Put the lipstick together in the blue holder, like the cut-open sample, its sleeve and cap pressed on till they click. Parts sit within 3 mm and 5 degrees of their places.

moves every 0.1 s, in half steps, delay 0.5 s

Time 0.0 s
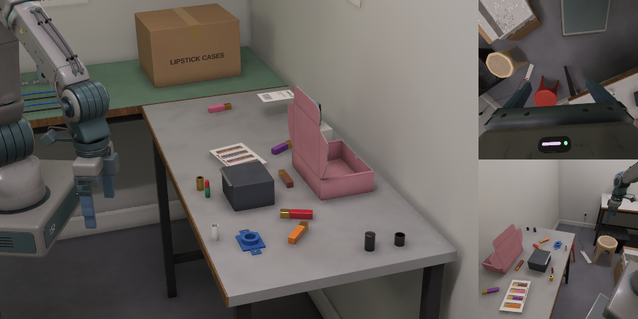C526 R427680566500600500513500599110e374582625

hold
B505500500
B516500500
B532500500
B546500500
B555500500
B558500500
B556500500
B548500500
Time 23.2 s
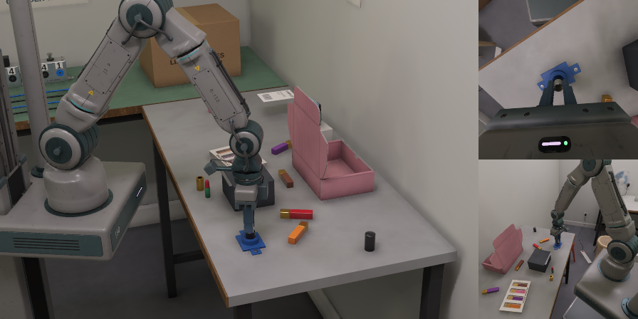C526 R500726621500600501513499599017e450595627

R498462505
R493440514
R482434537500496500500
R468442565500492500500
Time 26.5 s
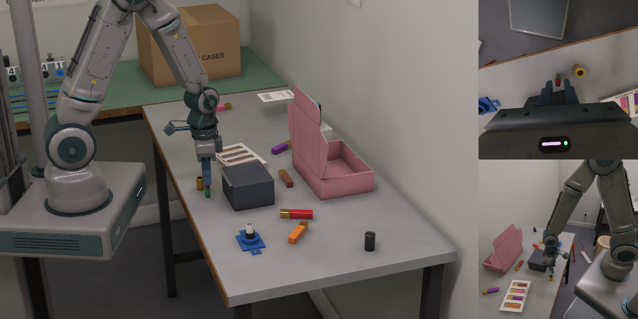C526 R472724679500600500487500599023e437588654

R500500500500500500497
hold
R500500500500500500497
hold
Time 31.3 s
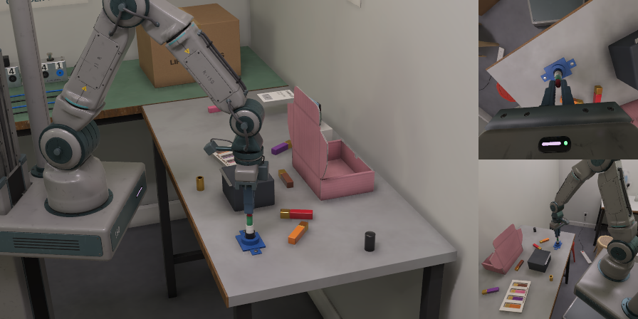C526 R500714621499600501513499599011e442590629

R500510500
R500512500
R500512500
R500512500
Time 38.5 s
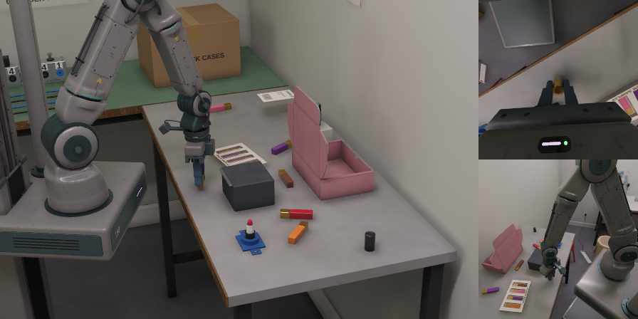C526 R467729689500600500513500599020e439592664

R530480396501500513500
R537482397501500513500
R547484401501500511500
R554484407501500511500
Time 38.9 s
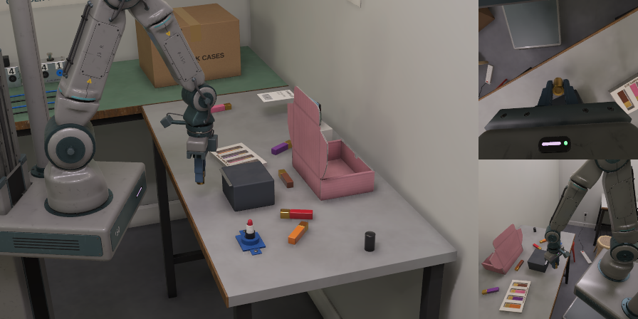C526 R469719673495600501513499599020e432586650

R560486411501500511500
R567486416501500511500
R573488423501500511500
R571492430500500509500
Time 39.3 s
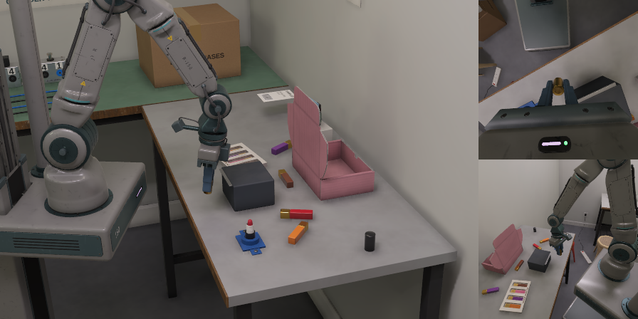C526 R476715651486599503514499599020e432585640

R560502444499500507500
R546510457500500504500
R529516476
R513516490501500502500
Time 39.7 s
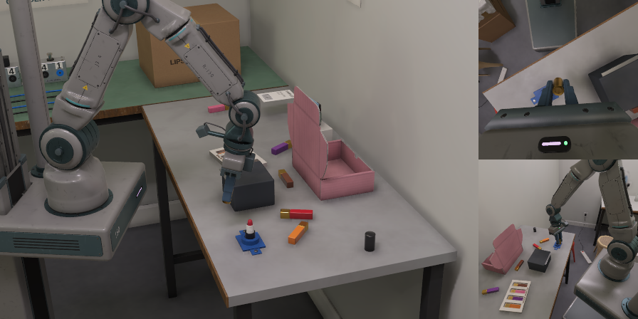C526 R489712632478598504514499599020e440589632

R503510497500500500500
hold
hold
hold
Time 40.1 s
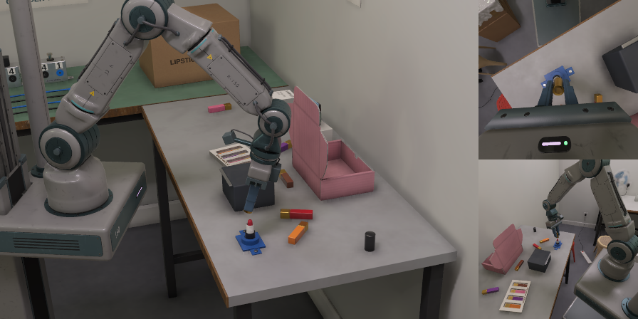C526 R501712621473596504513500599020e451596627

hold
R500504500
R498508501
R496512502
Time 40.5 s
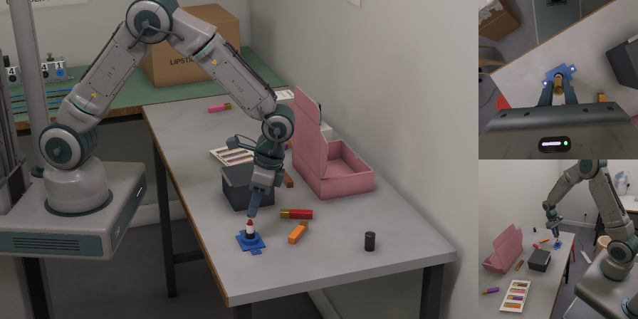C526 R502714620473596504513500599020e453598626

R498512501
R500512500
R500512500
R500512500
R500510500
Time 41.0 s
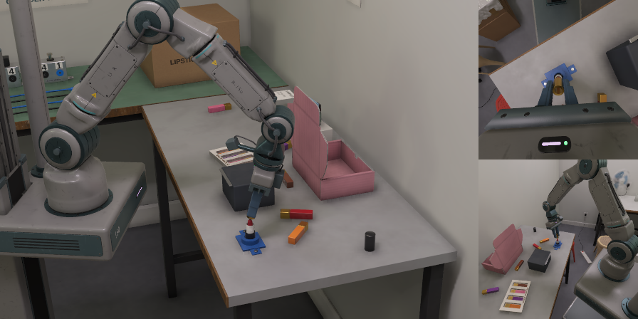C526 R502715621473596504513500599020e453598626

R502508499
R500506500
R498504501
R496502500499500498500
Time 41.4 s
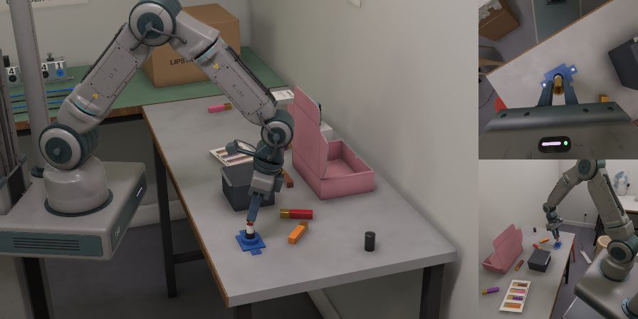C526 R501718621473596504513500599020e455599625

R494502501499500494500
R494502501498500492500
R496502500497500484500
R497502499495500476500
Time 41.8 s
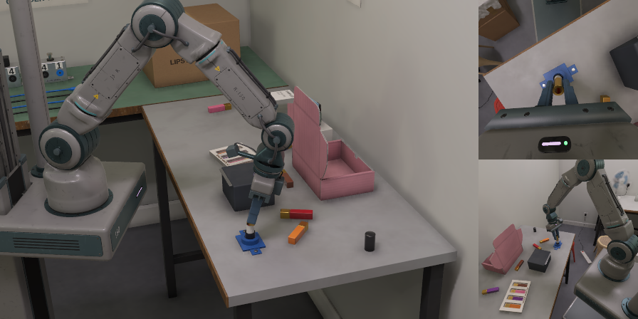C526 R501720621473596504513500599020e456600625

R497502499496500471500
R498502501497500470500
R500506500497500479500
R500506500498500490500
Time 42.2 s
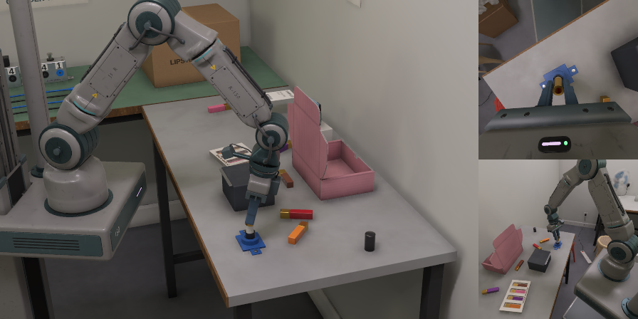C526 R500720621478597503513500599020e454599626

R503506501
hold
hold
hold
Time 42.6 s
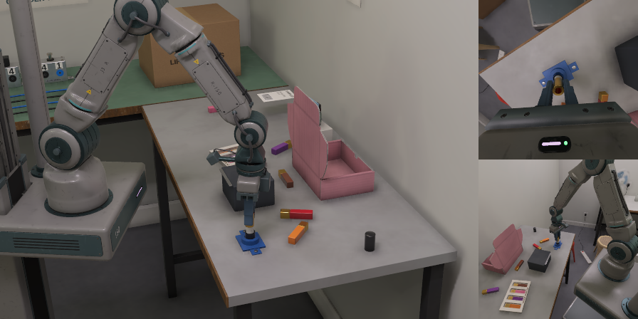C526 R500721621498600500514500599020e447594627

R500504500
R500508500
R500510500
R500510500
R500510500
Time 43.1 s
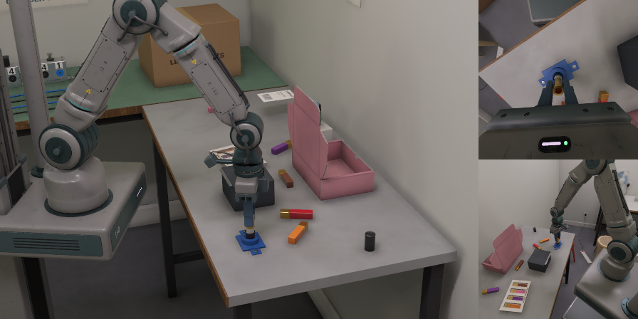C526 R500722621500600500513500599020e447593627

R499510498
R499508498
R498508501
R498512501
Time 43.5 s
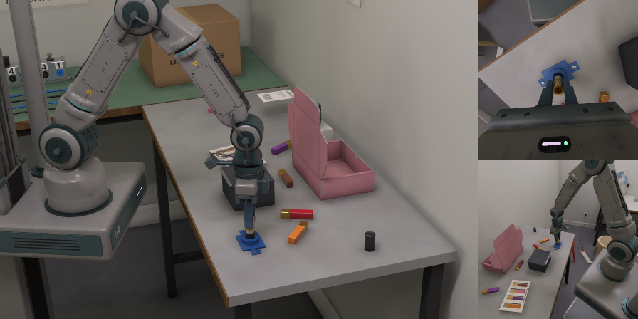C526 R500723621500600500513500599020e448594627

R500516500
R500518500
R500520500
R500524500
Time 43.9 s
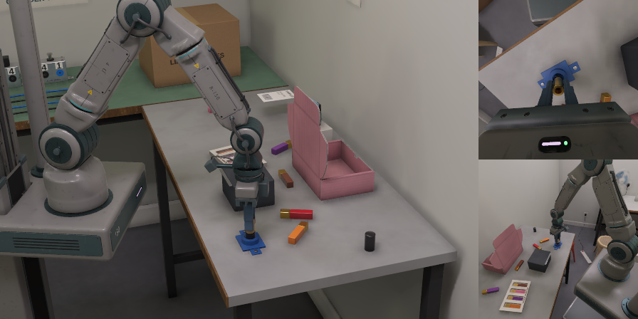C526 R500725621500600500513500599020e449595627

R502502499
R500502500
R500502500
hold
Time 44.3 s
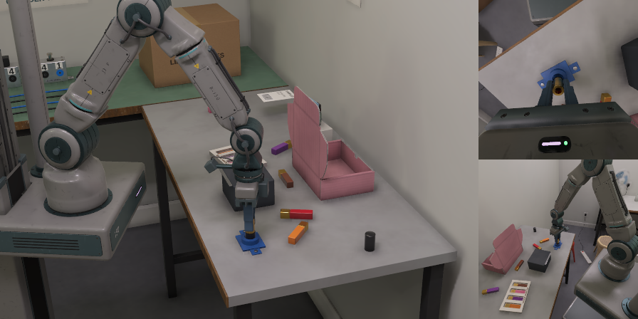C526 R500725621500600500513500599021e449595627

hold
hold
R498502501500500500524
hold
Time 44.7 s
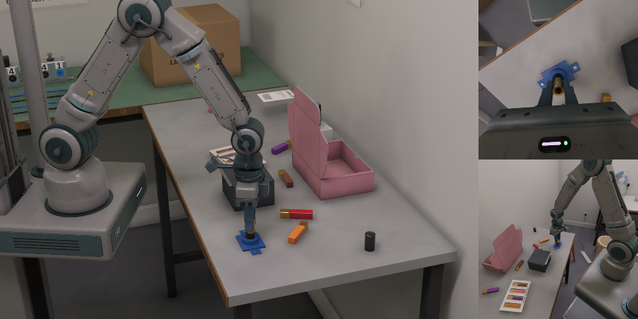C526 R500725621500600500513500599020e449595627

hold
hold
R500496500
R500486500
R504470498
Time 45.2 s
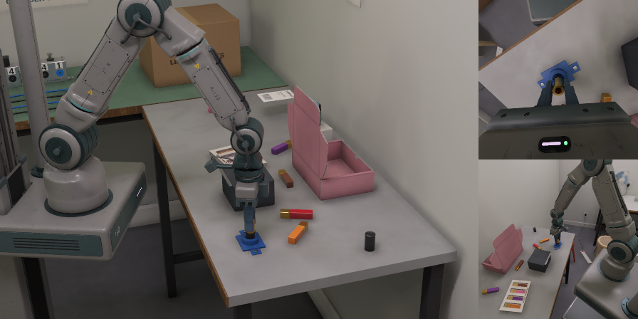C526 R500725621500600500513500599038e449595627

R516450497
R537442494
R571456487
R598478484
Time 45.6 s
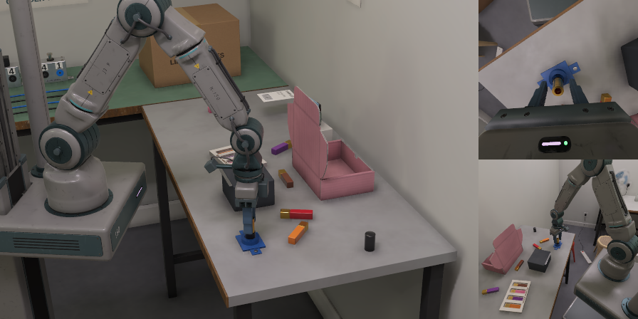C526 R500725621500600500513500599044e449595627

R613496482
R614504481
R614506481
R613508482
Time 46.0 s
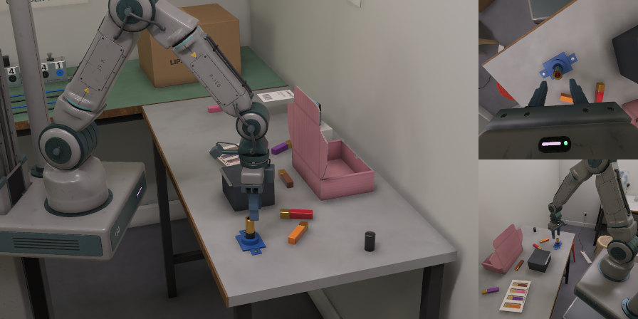C526 R506714620500600500513500599044e445592628

R613506482
R613506482
R611508482
R603514484
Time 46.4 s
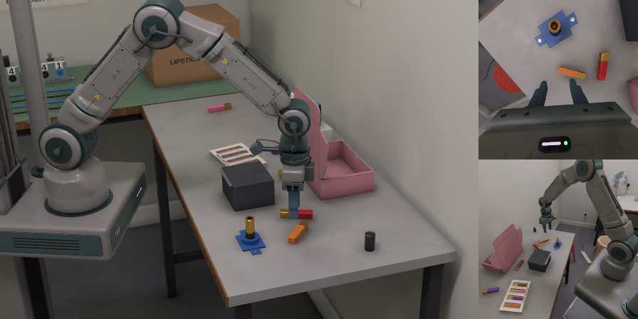C526 R529713616499600500514500599044e457601625

R582520487
R559522490
R535520495
R516518497
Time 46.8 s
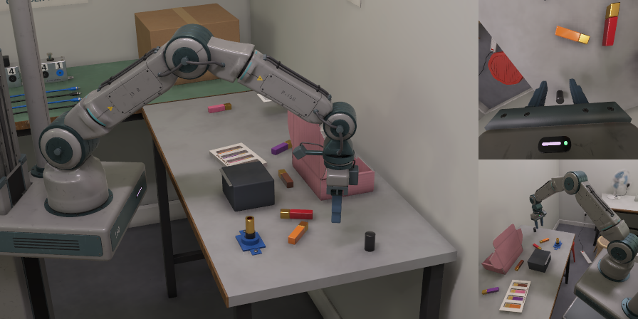C526 R553715613499600500514500599044e472617623

hold
hold
hold
hold
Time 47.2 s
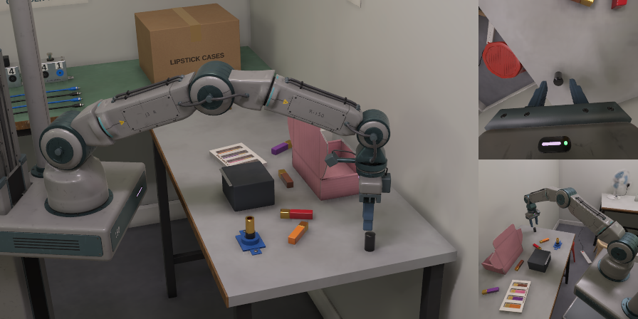C526 R568719610499600500514500599044e483638623

R500506500
R498516501
R498528501
R498538501
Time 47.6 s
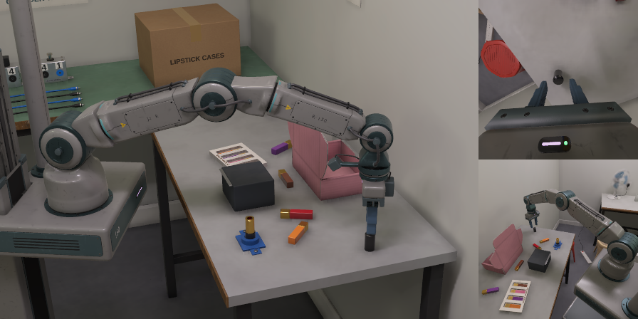C526 R569721610500600500514500599044e485642622

R500538500
R500532500
R500520500
R500514500
R500508500
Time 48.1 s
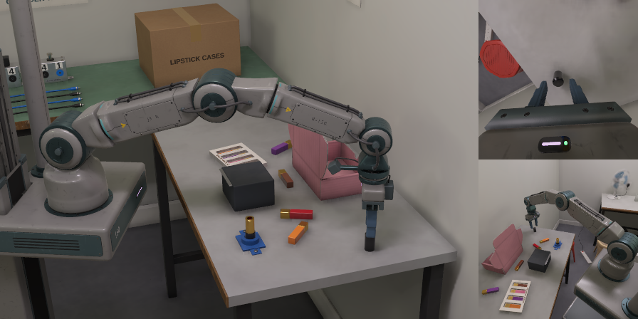C526 R569724610500600500514500599044e485643622

hold
hold
R500500500500500500471
hold
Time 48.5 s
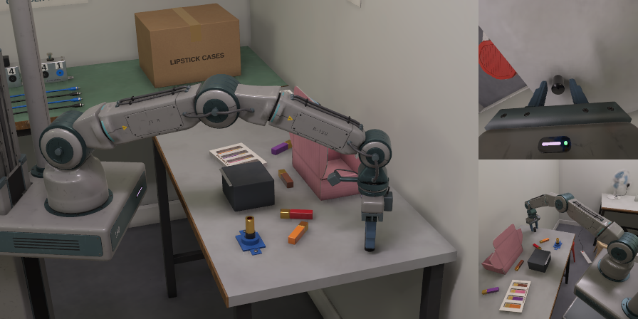C526 R569730610500600500514500599044e486646622

hold
hold
hold
hold
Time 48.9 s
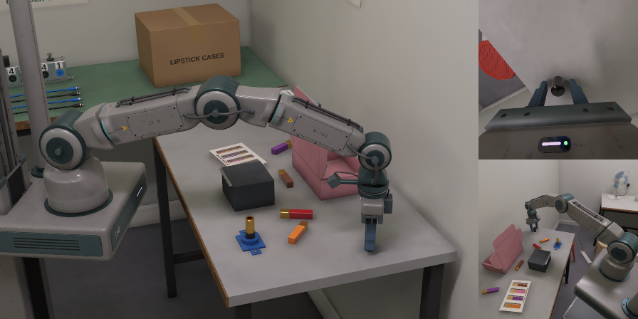C526 R569732610500600500514500599044e486646622

R500490500
R496476500
R477460504501500502500
R453452508502500505500
R426452512502500508500
R407458514501500513500
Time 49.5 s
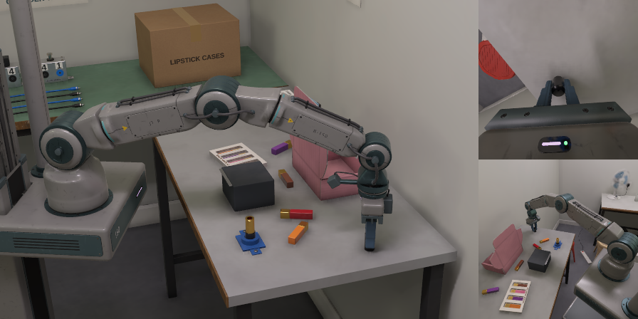C526 R569732610500600500514500599024e486646622

R397464516502500514500
R393470516502500514500
R393472516502500514500
R393472516502500514500
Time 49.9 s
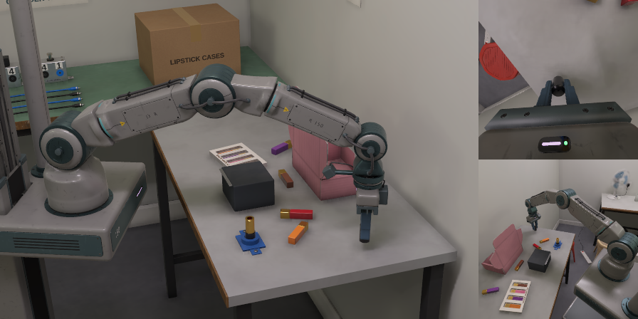C526 R564725611498600500514500599024e483637622

R394472518502500514500
R394474518502500514500
R397476516502500514500
R406480515502500514500
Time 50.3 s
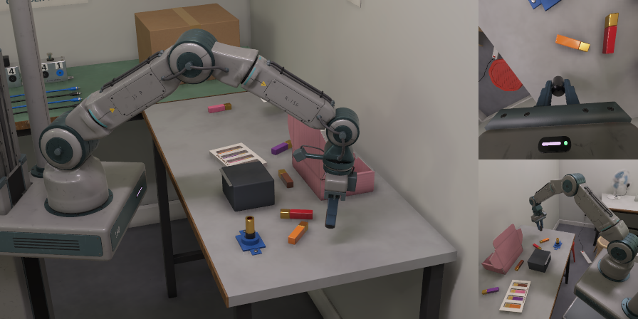C526 R544717614490599501513500599024e472618623

R420492512503500512500
R439504510502500508500
R463512506
R484514503
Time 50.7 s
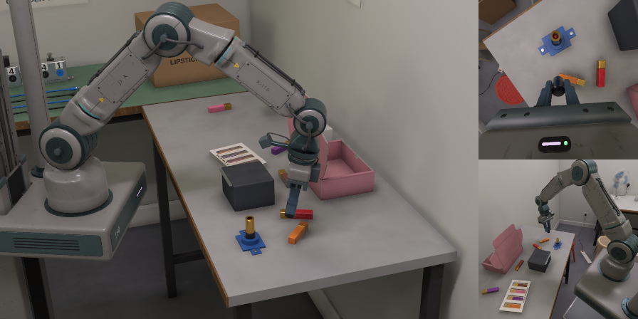C526 R521711618481598502513500599024e460604625

hold
hold
hold
R500502500
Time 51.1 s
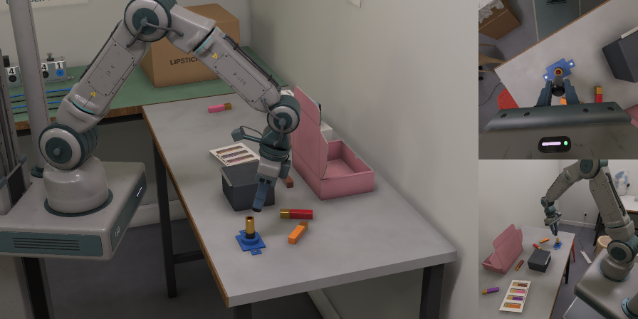C526 R504709620473596504513500599024e452597627

R500506500
R498510501
R498512501
R498512501
R500512500
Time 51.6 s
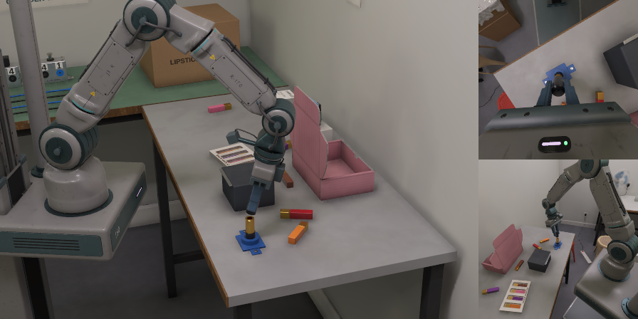C526 R502711620473596503513500599024e452597627

R500510500
R500506500
R498504501
R496502500
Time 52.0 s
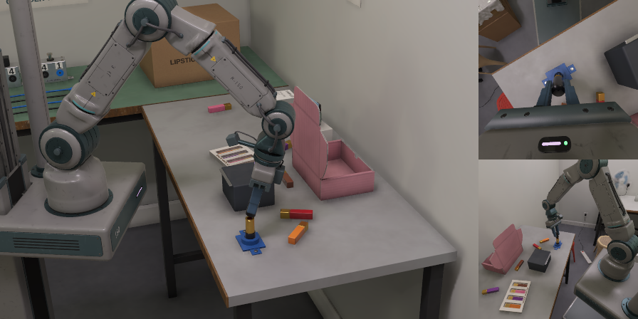C526 R502713621473596503513500599024e453598627

R496502500501500497500
R496502500498500492500
R494502501498500486500
R495502502497500479500
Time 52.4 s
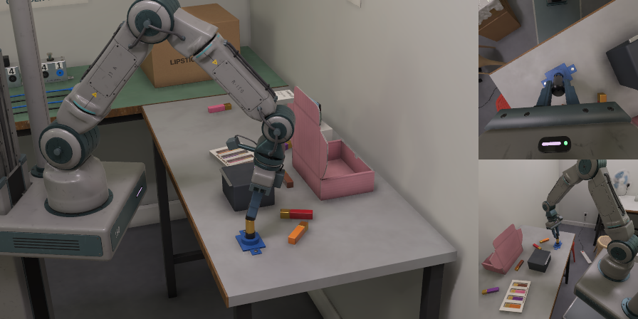C526 R502715621473596504513500599024e454598627

R496502502496500473500
R497502499496500471500
R499502498495500476500
R500506500498500486500
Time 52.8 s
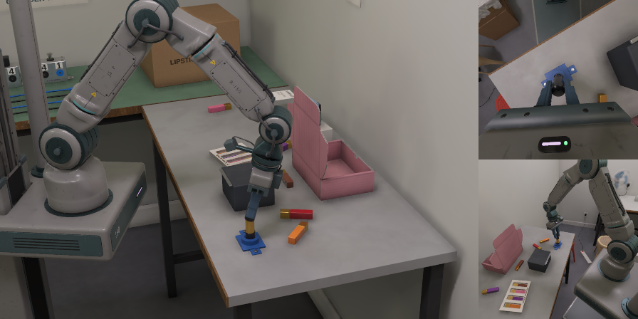C526 R501716621475597503513500599024e452597627

R503508501499500494500
hold
hold
hold
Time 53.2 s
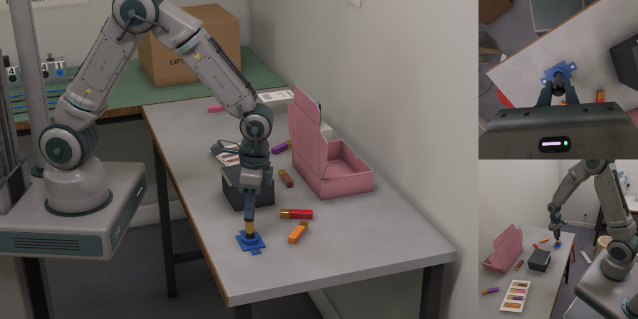C526 R500716621493600501513500599024e445592628

R500502500
R500506500
R499510498
R497512499
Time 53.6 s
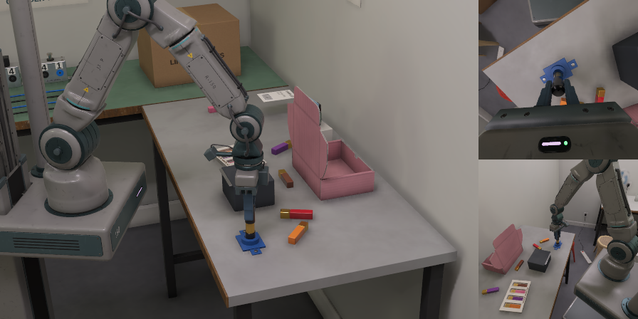C526 R500717621500600500513500599024e444591628

R498512501
R500512500
R500512500
R500512500
R500512500
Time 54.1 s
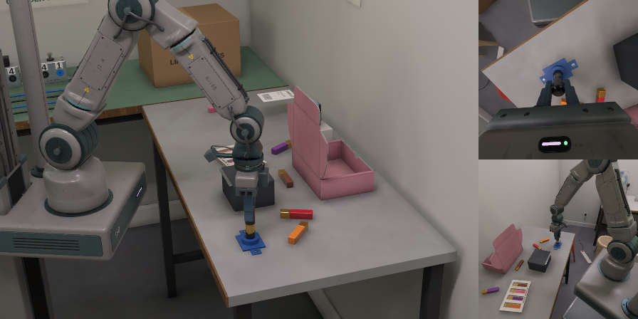C526 R501718621500600500513500599024e444592628

R500512500
R500510500
R500508500
R500508500
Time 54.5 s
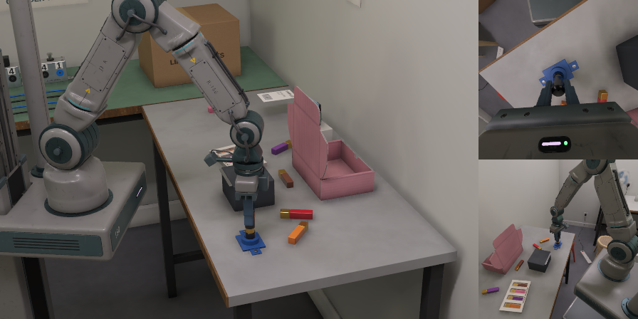C526 R500721621500600500513500599024e446593628

R500510500
R500514500
R500516500
R500520500
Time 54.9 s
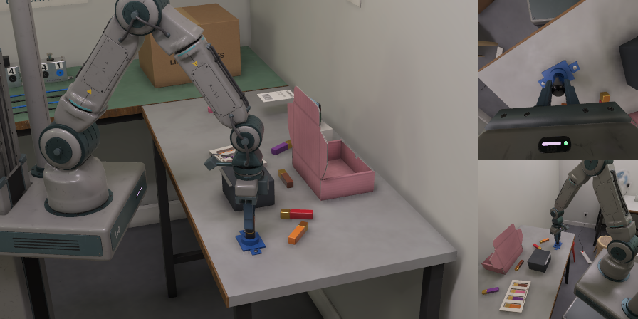C526 R500723621500600500513500599024e448594628

R500522500
R500524500
R500502500
hold
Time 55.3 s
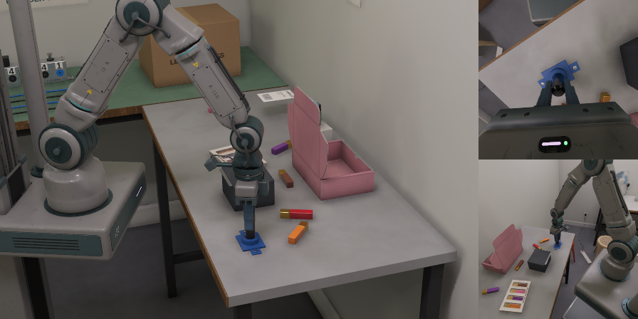C526 R500724621500600500513500599024e448594627

R500502500
hold
hold
hold
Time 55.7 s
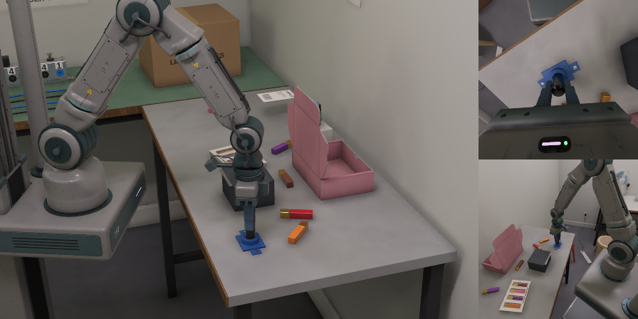C526 R501724621500600500513500599024e449595627

R500500500
hold
hold
hold
R500500500500500500527
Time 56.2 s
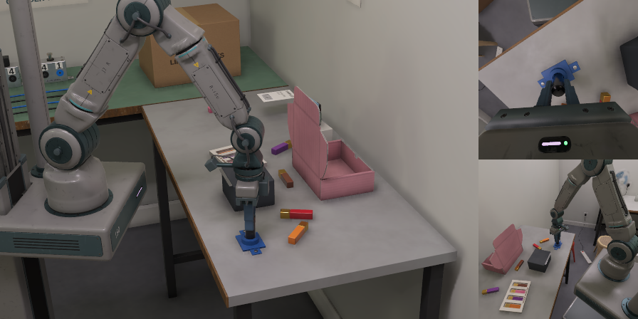C526 R501724621500600500513500599024e448595628

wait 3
R500496500
R500488500
R500474500
R500454500
R498438501
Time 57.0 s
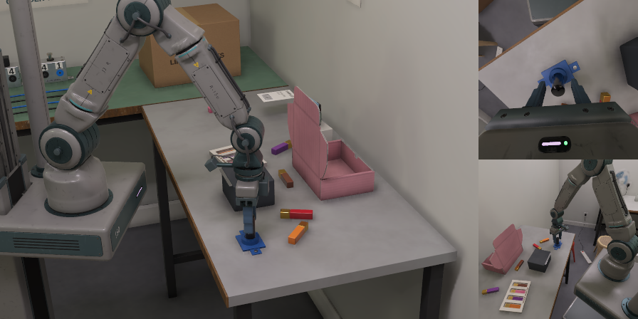C526 R501724621500600500513500599051e448594628

R498428501
R500430500
R502440499
R501454497
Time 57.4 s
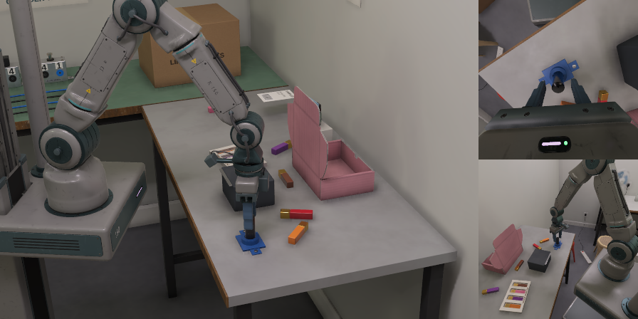C526 R501720621500600500513500599051e447593628

R499470498
R500484500
hold
hold
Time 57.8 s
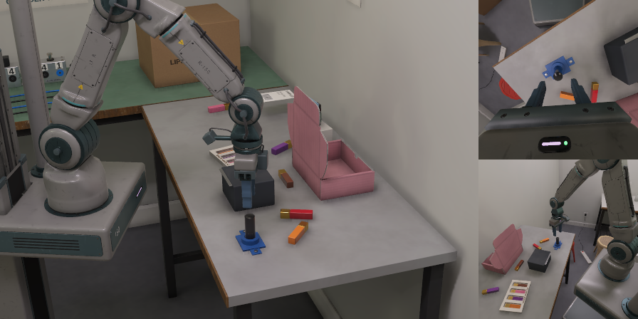C526 R500706621500600500513500599051e437588630

hold
hold
hold
hold
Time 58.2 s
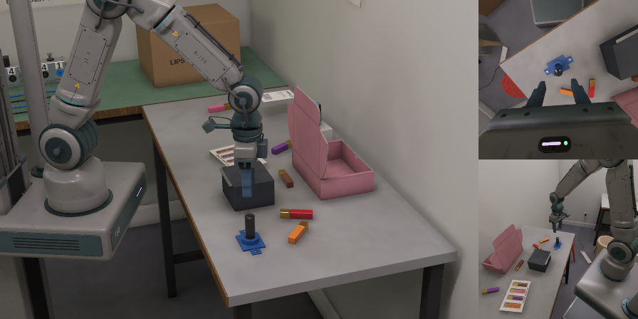C526 R500700621500600500513500599051e433586631

hold
hold
hold
hold
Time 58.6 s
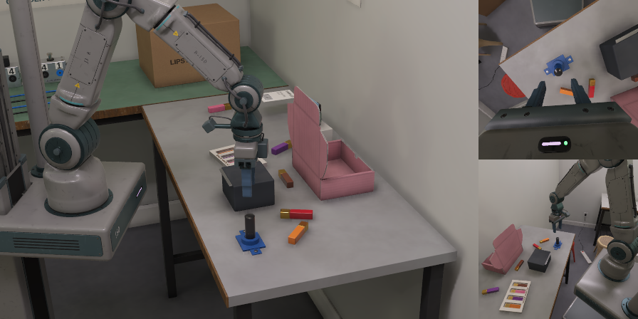C526 R500700621500600500513500599051e433586631

hold
hold
hold
hold
